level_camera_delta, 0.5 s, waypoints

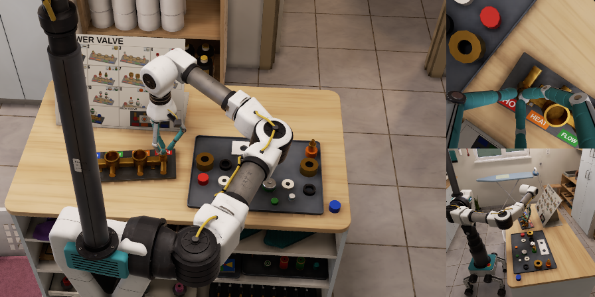R -164 1412 1302, 0 100 0, -99 0 -13, 9, tips 0 -12 198, 9 5 198, -8 5 198. Base. Camera 1495, 1 74 68, 100 -1 0

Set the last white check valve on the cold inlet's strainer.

R683496436500500500522t500490502i510507502m489506502 B500500500
